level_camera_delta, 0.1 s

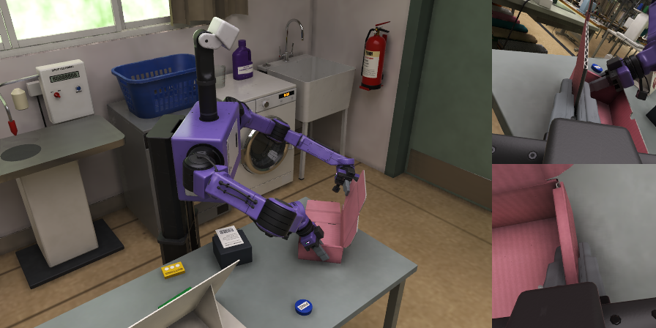R 258 1059 1206, 56 82 -11, -19 0 -98, 13. L 387 943 1441, -12 4 -99, -96 -28 10, 7. Base. Camera 1889, -1 49 87, 100 3 0

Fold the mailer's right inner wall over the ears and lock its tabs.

R501508501500499500491 L502503504498499501498 B500500500
